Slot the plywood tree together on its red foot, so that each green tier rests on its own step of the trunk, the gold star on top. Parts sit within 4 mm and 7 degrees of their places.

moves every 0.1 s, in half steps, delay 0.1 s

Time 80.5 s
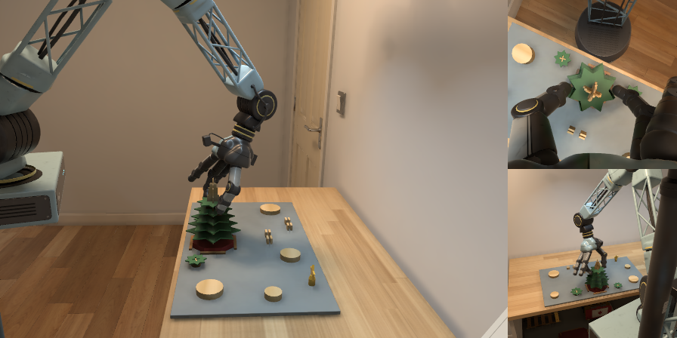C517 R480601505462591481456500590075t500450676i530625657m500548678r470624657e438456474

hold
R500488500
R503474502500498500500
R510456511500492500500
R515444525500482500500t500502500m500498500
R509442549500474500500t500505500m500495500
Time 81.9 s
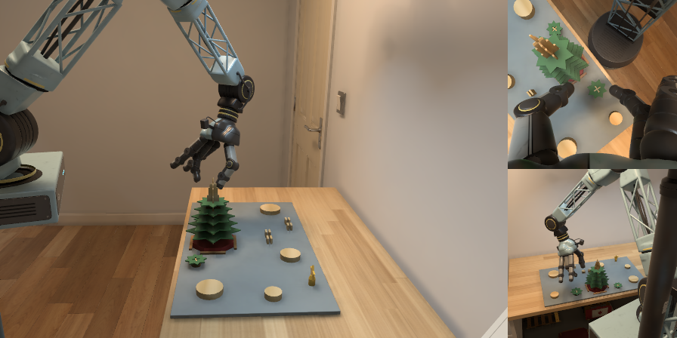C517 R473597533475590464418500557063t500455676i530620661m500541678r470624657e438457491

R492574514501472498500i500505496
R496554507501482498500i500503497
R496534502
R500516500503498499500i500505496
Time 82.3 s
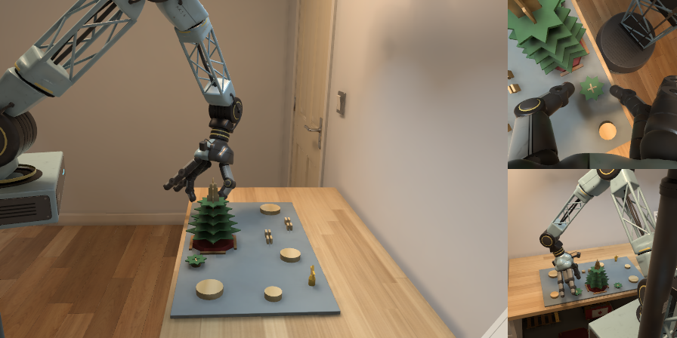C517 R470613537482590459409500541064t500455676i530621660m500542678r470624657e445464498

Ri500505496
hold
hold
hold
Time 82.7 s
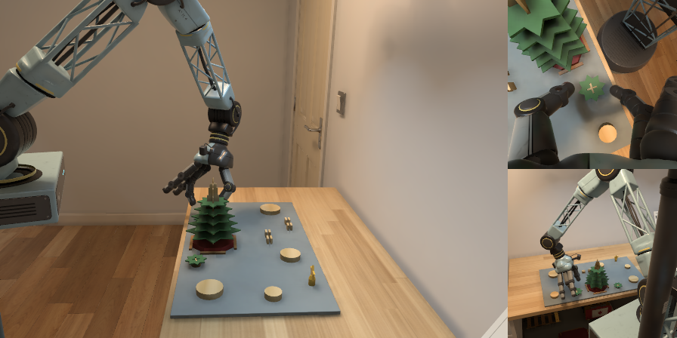C517 R470615537483590460408500540064t500455676i530624657m500542678r470624657e446465499

hold
hold
R500512500
R499526502
R499544502e526530511
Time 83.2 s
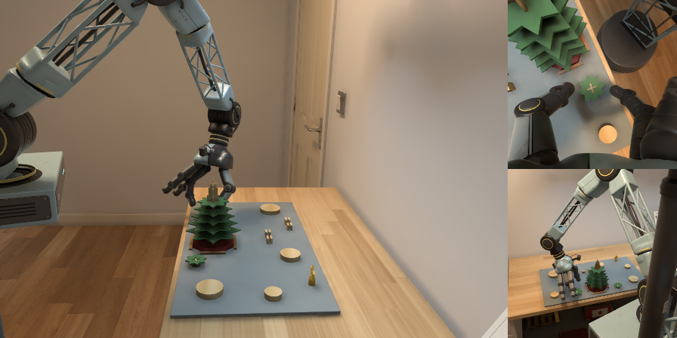C517 R470617537483590460408500540064t500455676i530625657m500542678r470624657e446466499

R500554500t500502500m500499500e531536511
R501548498t500505500m500495500
R500532500
R499514502t500505500m500495500
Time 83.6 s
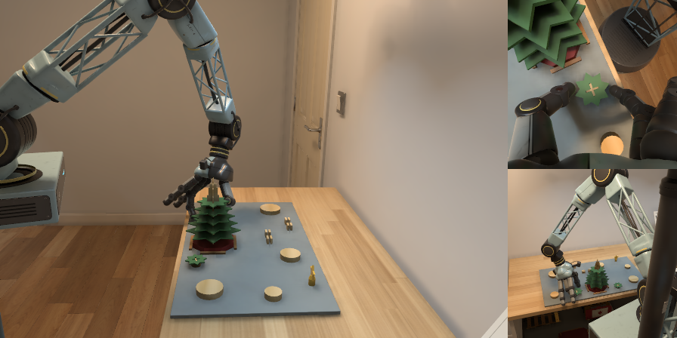C517 R470626537482590460408500540059t500458676i530625657m500540678r470624657e452472501

R498504499t500505500m500495500
Rt500505500m500495500
Rt500502500i500499500m500498500
Rt500504499i500496503m500494499r500495504
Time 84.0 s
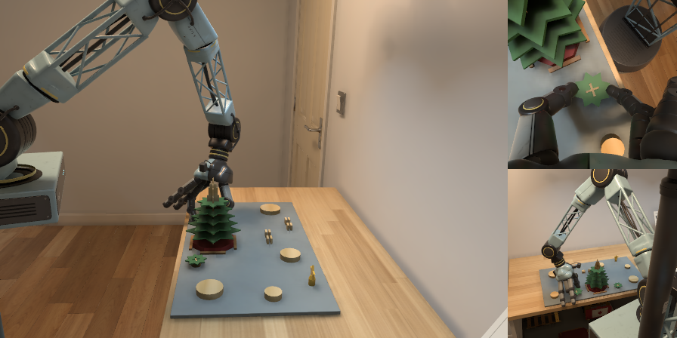C517 R470627537483590460408500540050t500462676i530625657m500536678r470624657e453473502

Rt500503499i500493506r500493506
Rt500504499i500493506m500493499r500492506
Ri500492506r500492506
R500498500i500492506r500492506
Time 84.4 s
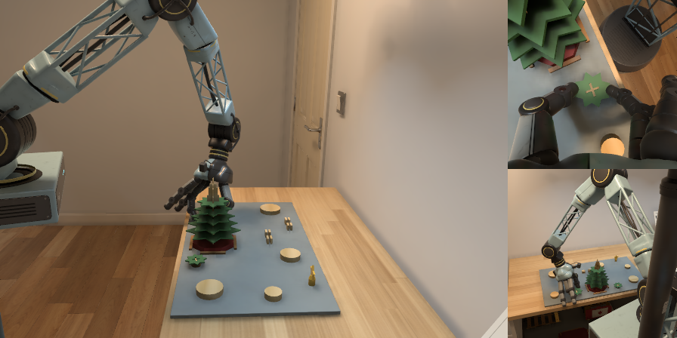C517 R470627537483590460408500540049t500463676i530618663m500535678r470617663e453473502

R500486500i500492505r500494505
R500472500500504500500i500492505r500493504
R501456498500514500500i500494504r500494504
R501446498500524500500
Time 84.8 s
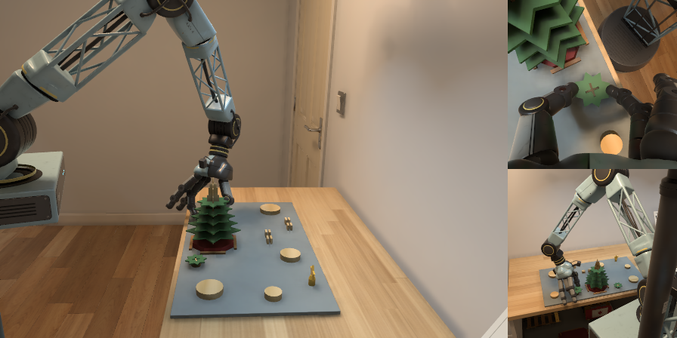C517 R470624537482590461409500542049t500463676i530608669m500535678r470608669e451471501

R502440497500532500500
R503438495499536502500
R504438493499538502500
R504436493499538502500
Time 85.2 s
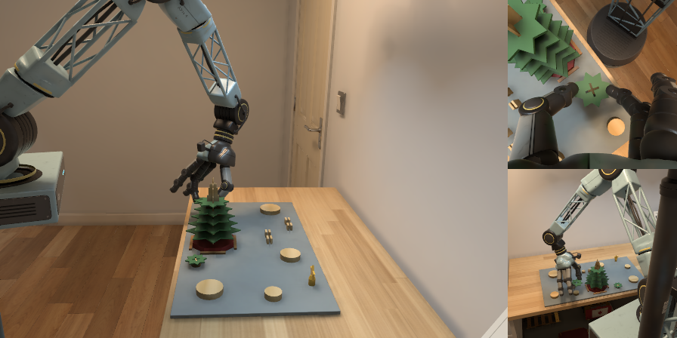C517 R470611537473590466421500562049t500463676i530606671m500535678r470606671e446465495

R503436490500538500500
R504436489500536500500
R504438486499536502500
R505438484499538502500
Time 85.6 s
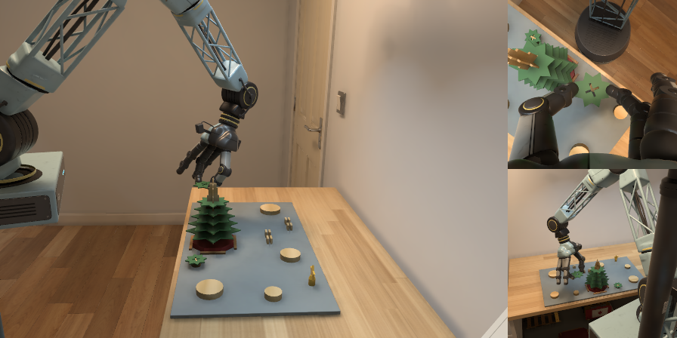C517 R471597535466590474441501581049t500463676i530606671m500535678r470606671e439458489

R508440479499538502500
R508440475502538501500
R509444468501538503500
R509448464499536502500
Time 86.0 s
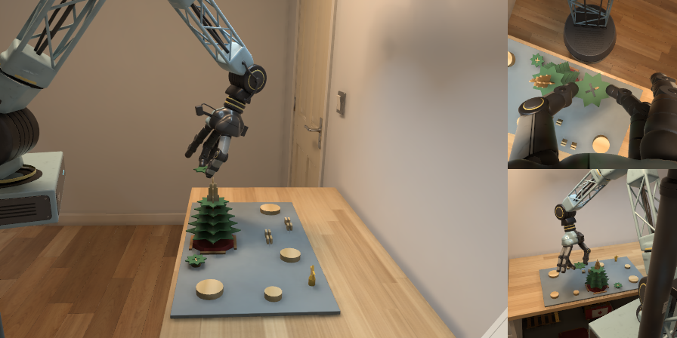C517 R472583529459590487469500595049t500463676i530606671m500535678r470606671e430450482

R514456457499536502500
R516464449500538500500
R517476443500538500500
R516488440499538502500
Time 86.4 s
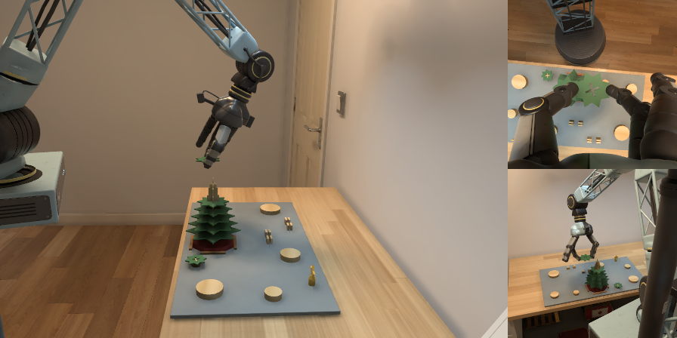C517 R475576521457590497492500600049t500463676i530606671m500535678r470606671e424446477

R517504438501536503500
R517516438502536501500
R514526448500534500500
R510532462498530499500
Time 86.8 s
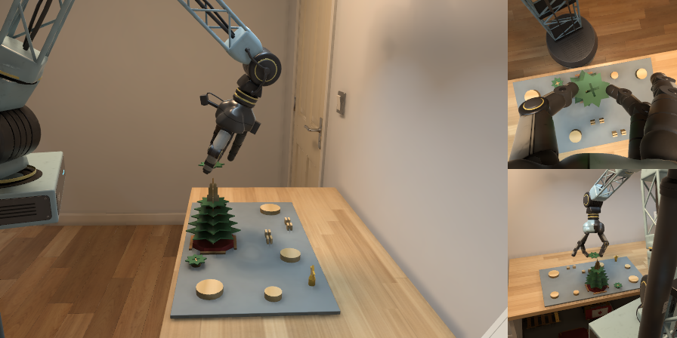C517 R479577508457590509519500598049t500463676i530606671m500535678r470606671e422445471

R506534478500520500500
R502528489500508500500
R500516496
hold
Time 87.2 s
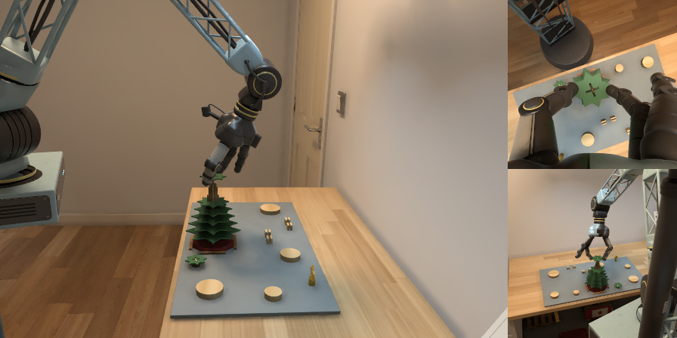C517 R480584504458590514531500595049t500463676i530606671m500535678r470606671e425447468

R500500500
hold
hold
R500500500500502500500
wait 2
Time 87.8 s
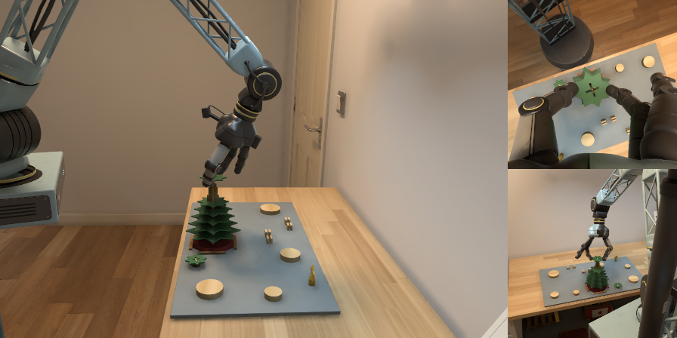C517 R480584504459590514531500595049t500463676i530606671m500535678r470606671e425447468

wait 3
R498502499500502500500
R498504499
R498510499503502499500
R500516500
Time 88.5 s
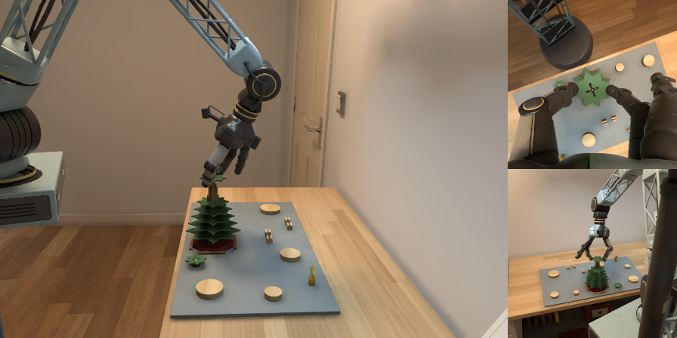C517 R480584504459590514532500595049t500463676i530606671m500535678r470606671e425447468

R500522500
R500526500
R500532500
R500538500e524516491
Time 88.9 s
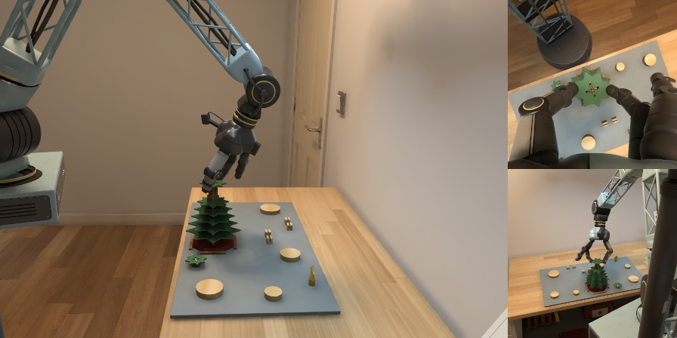C517 R479589504459590515533499594049t500463676i530606671m500535678r470606671e427448467

R500532500
R500524500t500503500m500495499r500499500
Rt500501500m500498500r500499500
Rt500499500m500501500r500501500
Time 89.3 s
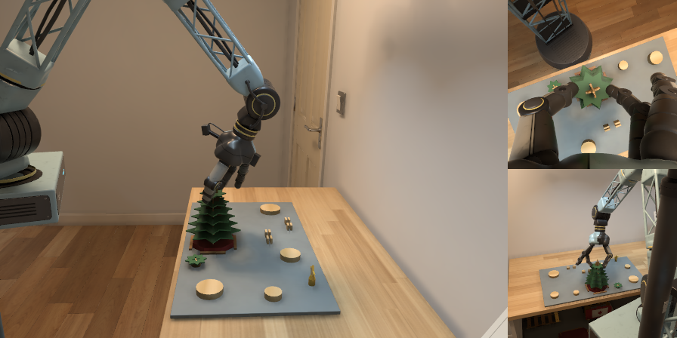C517 R480595504459590515533499594049t500463676i530606671m500535678r470606671e431451466

Rr500501500
Rt500499500m500501500
Rt500499500m500501500
Rt500496500m500503500
Rt500493500i500506496m500507500r500506496
Rt500494500i500512492r500512492
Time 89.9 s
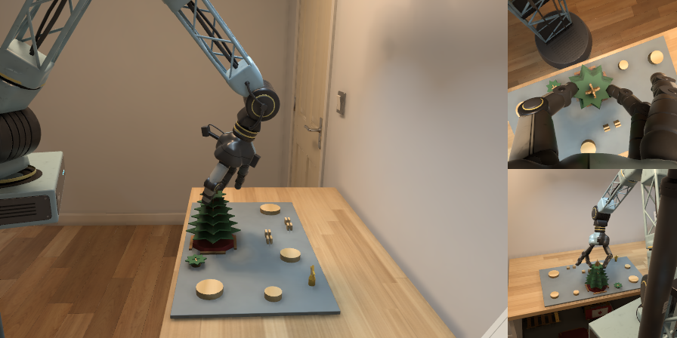C517 R480596504459590515533499594053t500461676i530606671m500537678r470606671e431451466

Ri500514490r500514490
Ri500512491r500511491
Ri500508494r500506495
Ri500505496r500505496
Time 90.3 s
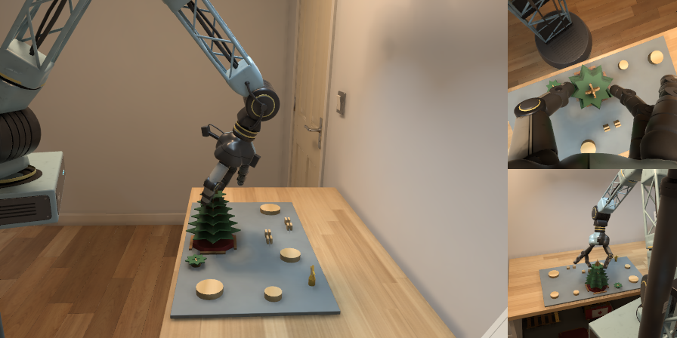C517 R480596504459590515533499594064t500455676i530619661m500542678r470619662e431451466

hold
Rr500504496
Ri500501499
Rr500503497
hold
Rr500503497
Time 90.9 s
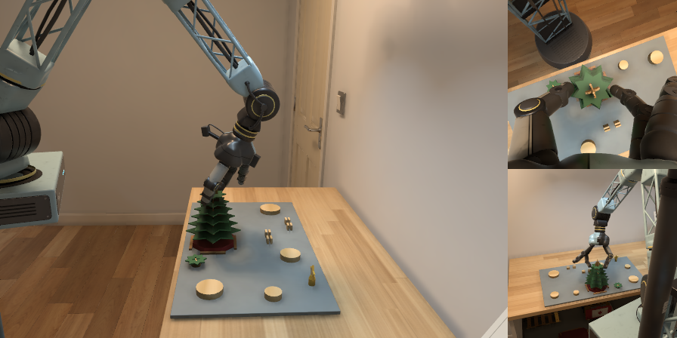C517 R480596504459590515533499594064t500455676i530623659m500543678r470621660e431451466

Ri500502498
R500488500
R503476499500502500500r500503497
R508464493500512500500
R513462486500522500500t500502500i500502498m500498500r500505495
R514464476500530500500t500505500m500495500
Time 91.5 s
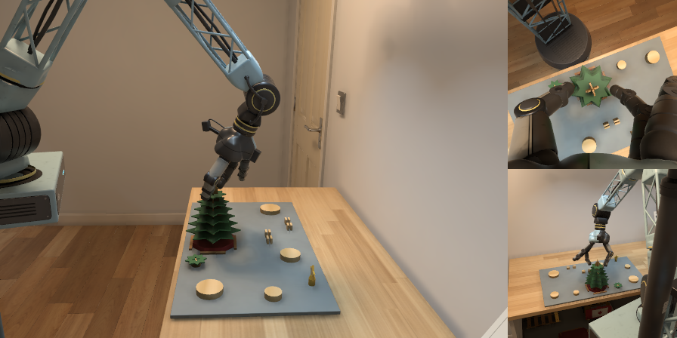C517 R480591504460590517536499593064t500455676i530623659m500543678r470619662e429449466

R509468468500536500500
R499482458499538502500t500501500m500499500r500505495
R490496453500538500500t500504499i500501499m500494499r500503497
R486510452500538500500t500501500i500503497m500498500r500505495
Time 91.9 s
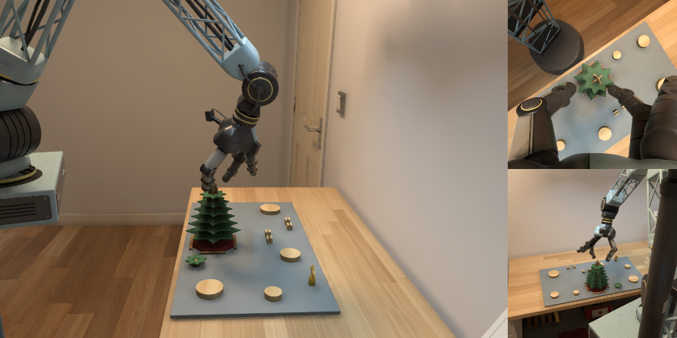C517 R482585496466590527560499580057t500459676i530622660m500539678r470619662e420445462

R482518455500536500500t500502500i500503498m500497500r500505495
R480526458500536500500t500504500i500499500m500495499r500503498
R481530461500538500500t500501500i500503497m500501500r500508493
R479532465500538500500r500505496
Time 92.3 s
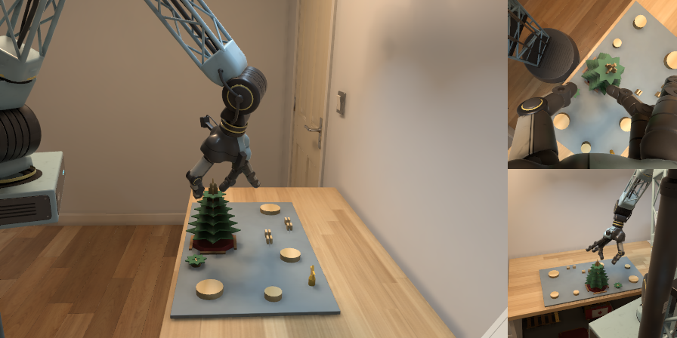C517 R479588488473590534578499563051t500461676i530622659m500535678r470619662e417443459

R481532466500538500500r500504497
R481536468500536500500
R480538470500536500500
R481540473500536500500
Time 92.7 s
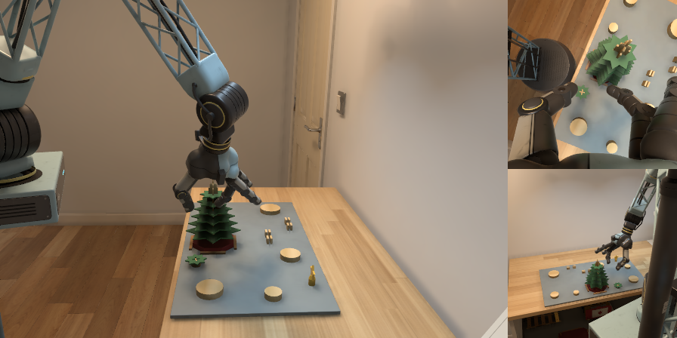C517 R475595481483590541592499539052t500461676i530624657m500537678r470624657e415443456

R484542477498538499500
R486544480498538499500
R488546484500536500500
R489544487500534500500
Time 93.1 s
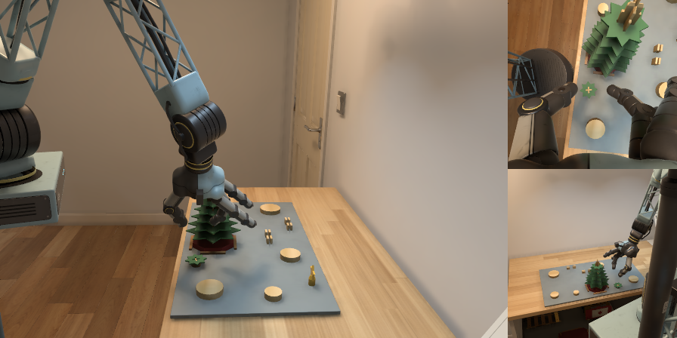C517 R472605476495590543599500513052t500461676i530625657m500537678r470624658e415444451

R492540493500530500500
R495532497498522499500
R497526498498512499500
R499514497
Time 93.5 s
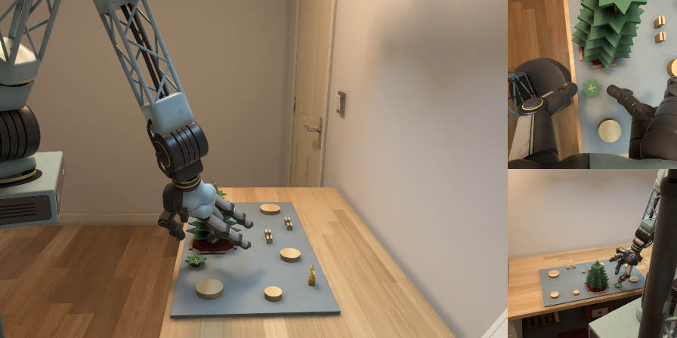C517 R470613475504590544600500491052t500461676i530625657m500537678r470624658e418447446

hold
R499500502500500500500
hold
hold
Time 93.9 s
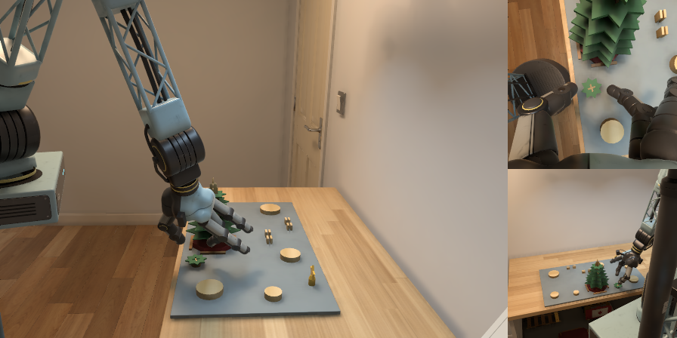C517 R470615474505590543599500489052t500461676i530625657m500537678r470624658e419448445

hold
R500500500
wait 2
R500512500
R500526500
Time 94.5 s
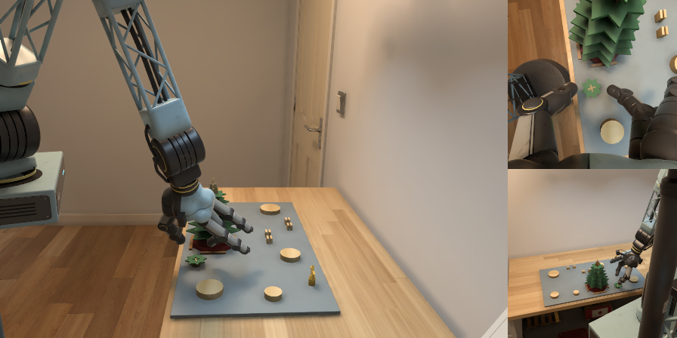C517 R470615475505590543599500489052t500461676i530625657m500537678r470624658e419448445

R500544500
R500554500t500501500m500499500
R499548502t500505500m500495500
R500530500
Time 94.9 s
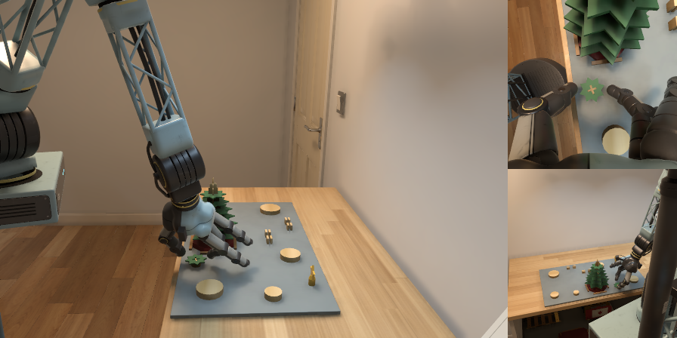C517 R470625475505590543599500489052t500462676i530625657m500537678r470624658e425453440

R500514500m500495500
R500504500t500504500m500495500
Rt500504500m500496500
Rt500501500m500500501
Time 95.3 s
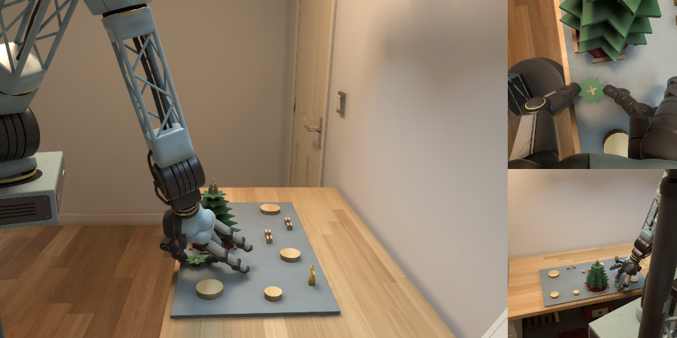C517 R470628475505590543599500489041t500467676i530625657m500530678r470624658e429457437

Rt500502500i500498502m500496499r500499500
Rt500503499i500493506m500494498r500496503
Rt500504499m500493498r500494505
Ri500492506r500496503
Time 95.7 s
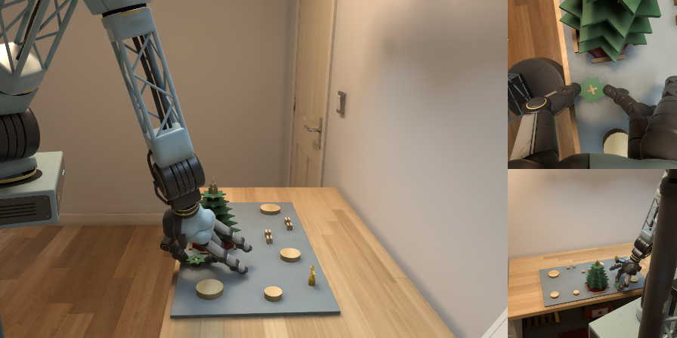C517 R470628475505590543599500489038t500468676i530621660m500529678r470618663e428457437

R500498500i500492506r500499501
R500486500i500492506
R500470500i500492505r500501499
R500442504500504500500
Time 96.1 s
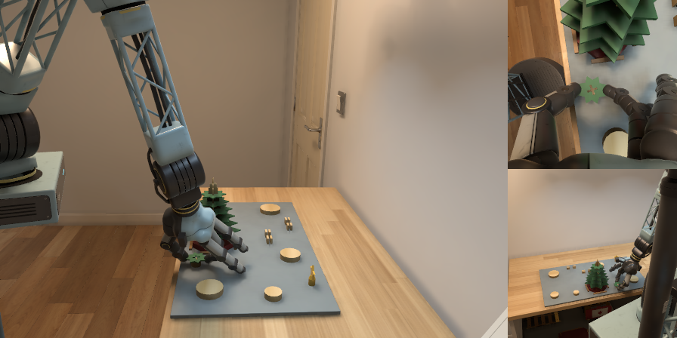C517 R471625475505590543599500489038t500468676i530610668m500529678r470614666e426454439

R502420508500508500500
R504402516500508500500i500498502r500498501
R505396526500508500500i500498501r500497502
R509396536502510501500r500496503
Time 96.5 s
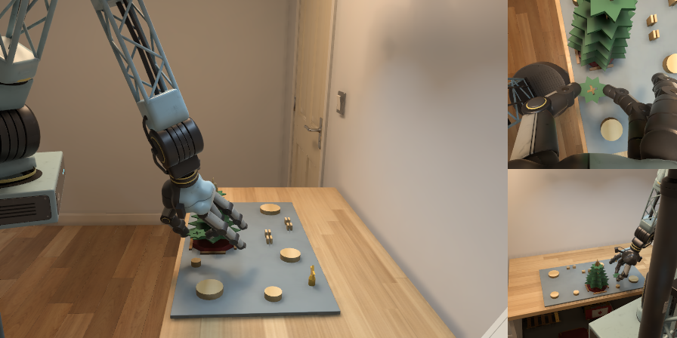C517 R471608477508590543599499484038t500468676i530607670m500529678r470612667e415445448

R512398544502510501500r500496503
R514404555502510501500
R516412565502510501500r500500499
R518424573502510501500
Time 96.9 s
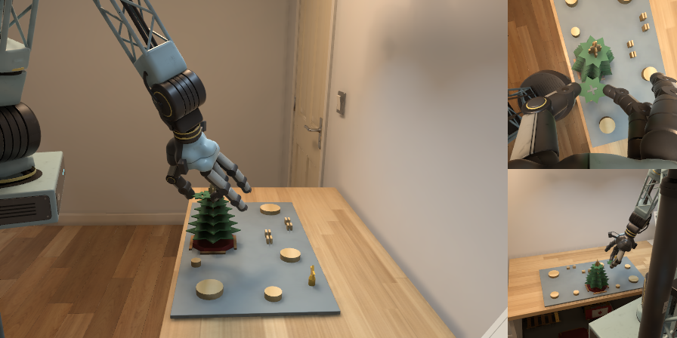C517 R474587487511590542597499476038t500468676i530605671m500529678r470608670e397435462

R519440574500508500500r500500499
R517478566500508500500r500497502
R514514552502506501500
R508534530
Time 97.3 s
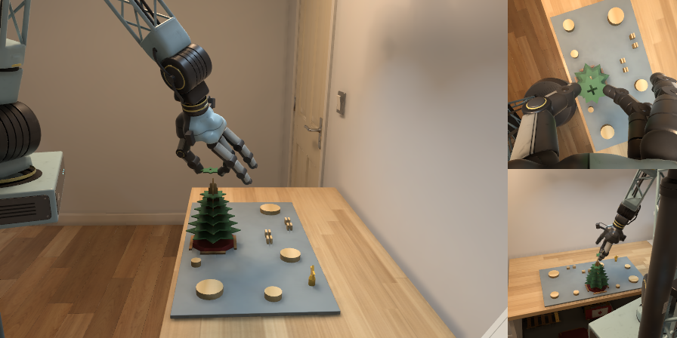C517 R477579501513590541595499470038t500468676i530605671m500529678r470607670e388432471

R503532511501502498500
R499518502501502498500
hold
hold
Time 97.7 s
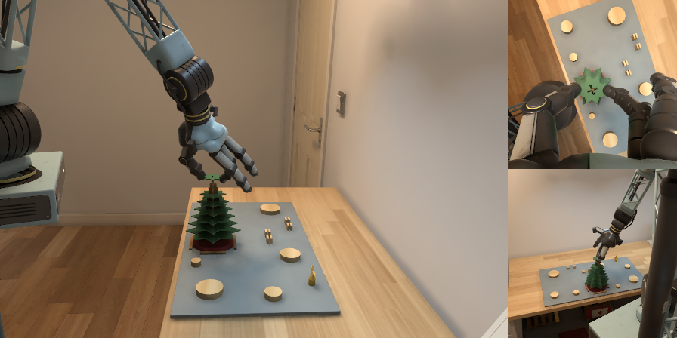C517 R478584504514590541595500469038t500468676i530605671m500529678r470606671e394433470

hold
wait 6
R500502500
R501504498500502500500
R501506498
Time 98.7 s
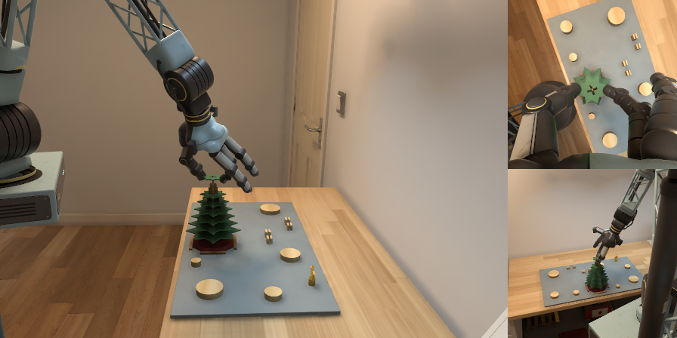C517 R478584504514590541595500469038t500468676i530605671m500529678r470606671e394433469

R500510500501502498500
R499516502
R500520500
R500522500
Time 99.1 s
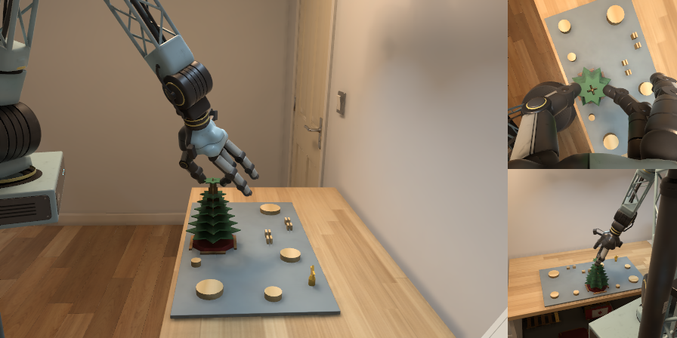C517 R478587504515590542595499467038t500468676i530605671m500529678r470605671e396434469

R500520500
R498516499t500503499m500496499
R500510500t500501500m500499500
Rt500499500m500501500
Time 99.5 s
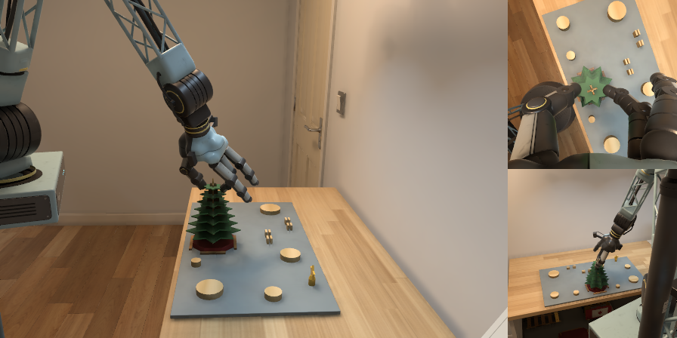C517 R478590504515590542595499467038t500468675i530605671m500529678r470605671e400435467

hold
R500500500t500498500m500501500
Rm500501500
Rt500496500m500503500
Rt500495500i500506496m500506500r500506496
Rt500495500i500512492r500512492
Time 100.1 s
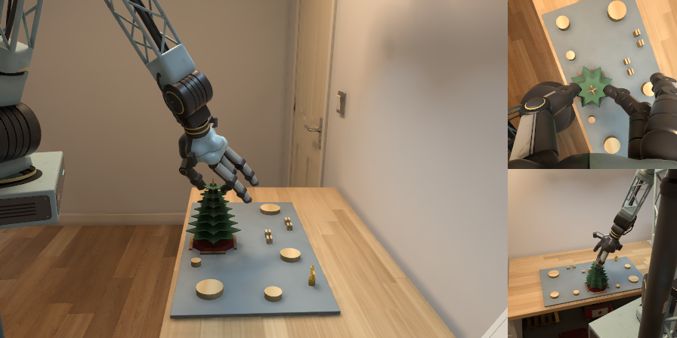C517 R478591504515590542595499467044t500465676i530605671m500532678r470606671e400435467

Ri500513492m500504500r500515489
Ri500510493r500512491
Ri500508494r500508493
Ri500505495r500505496
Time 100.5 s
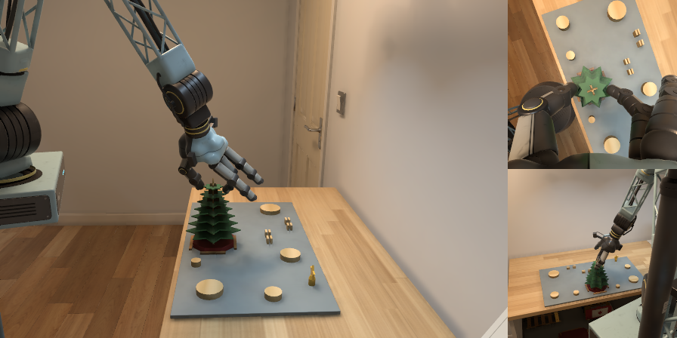C517 R478591504515590542595499467052t500461676i530619662m500537678r470621660e400435467

Ri500504496
Ri500501499
hold
Ri500503497
Ri500504496
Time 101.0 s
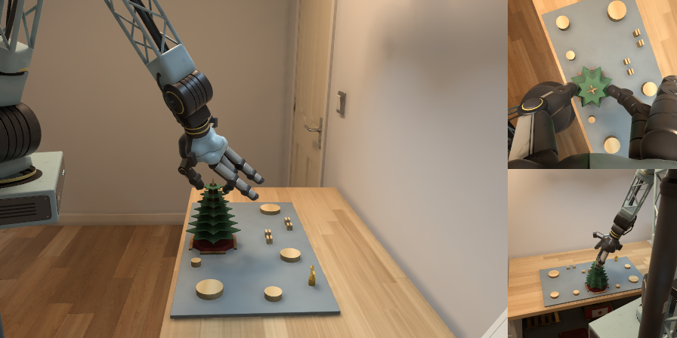C517 R478591504515590542595499467053t500461676i530621660m500537678r470625657e400435467

Ri500504496
R500498500
R498488499
R500474496
R509460477496496502500
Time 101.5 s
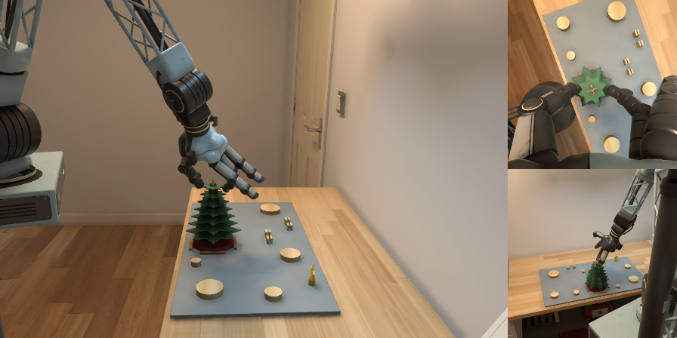C517 R478589504515590542595499467053t500461676i530621660m500537678r470624657e399435467

R520454458494492503500t500501500i500503497m500499500
R546464441488488505500t500505500m500495500
R565482432485486505500t500508500m500492500
R582504430483484506500t500511500i500504496m500489500
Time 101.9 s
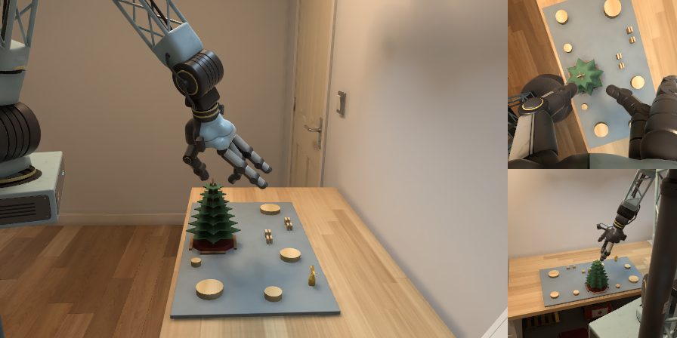C517 R484581494511592537596499473048t500463676i530620661m500534678r470624657e395434469

R588518433484484504500t500508500m500493500
R588526440482486503500t500503500i500503497m500496499r500499501
R589532443480486502500i500505496m500499500r500500499
R587536446481484501500t500503500m500497500
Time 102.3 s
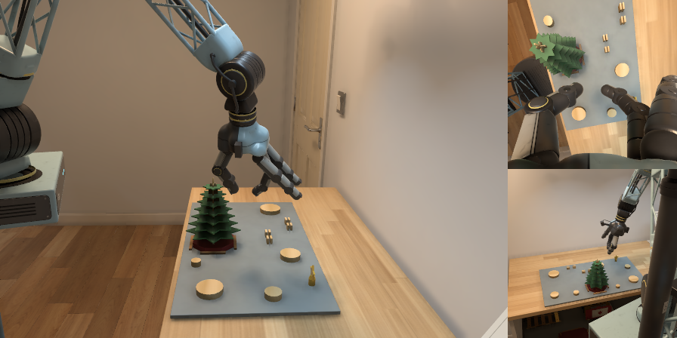C517 R502585480504596527599500484032t500471676i530619662m500526677r470624657e411440465

R587538446481484501500t500501500m500499500
R586542448482486499500t500504499i500500499m500495499r500500499
R585546453482486499500t500502500i500502498m500499500r500505496
R584550452482484499500t500501500
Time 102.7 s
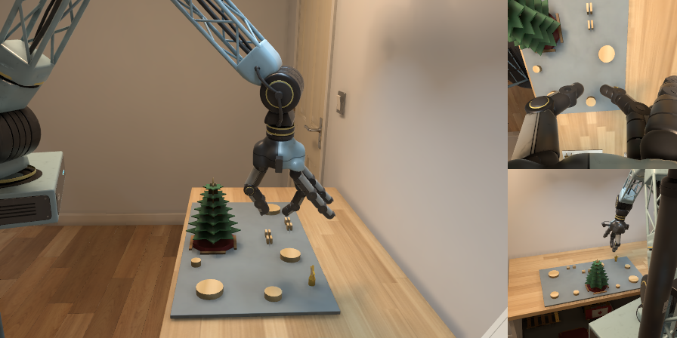C517 R520593469500599515600500495027t500473675i530621661m500523677r470618662e429450464

R582554455482484499500t500503499i500502498m500496499r500503497
R573558459483486497500t500501501i500504496m500500501r500504496
R560558468484488495500t500501500i500503497m500498500r500502498
R537546480489492496500t500499501i500505495m500501501r500505495
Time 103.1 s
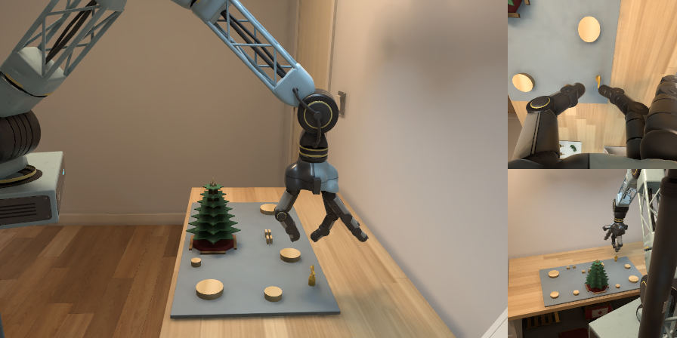C517 R536604459499600503600501506024t500475675i530619662m500522677r470620661e445462465

R517534491t500501500i500503497r500503497e523522497
R505516499
Rt500501500i500503497r500503497
Ri500503497r500503497
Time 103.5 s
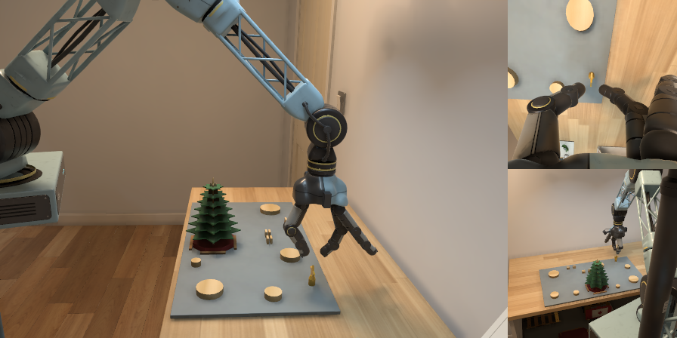C517 R540610457500600500600500509024t500475676i530618663m500522678r470618663e451468465

R500500500500500500500i500503497r500503497
Rr500503497
R500502500i500505496
Ri500506495r500505496
